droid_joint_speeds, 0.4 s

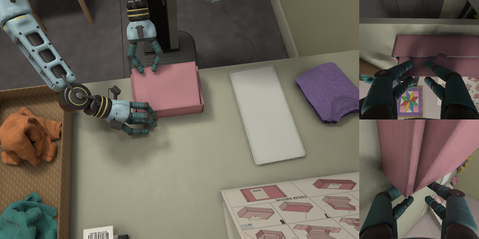R joints 89 21 -130 57 -1 39 65, 613 -52 834, 17 74 -66, -20 68 71, 25, tips 18 -20 131, 19 22 131, -19 20 131, -19 -20 131. L joints 70 12 -96 112 25 -97 10, 448 -36 884, 69 1 -72, -1 100 0, 22, tips 18 19 132, 19 -20 131, -19 -19 131, -19 19 131. Torso joints 673. Base. Camera 847 30 1507, -33 2 -94, 12 99 -2

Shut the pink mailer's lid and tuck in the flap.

[0.19, 0.17, 0.10, 0.10, -0.27, 0.06, 0.07, 0.78, 0.000, 0.000, 0.000, 0.000, -0.004, 0.000, 0.000, 0.000, 0.000, 0.000, 0.000, 0.000, -0.06, 0.02, 0.20, -0.16, 0.43, 0.08, -0.22, 0.81, 0.000, 0.000, 0.000, 0.000, 0.003, -0.001, 0.000, -0.003, 0.000, 0.000, 0.000, 0.000, -0.001, 0.000, 0.000, 0.000]
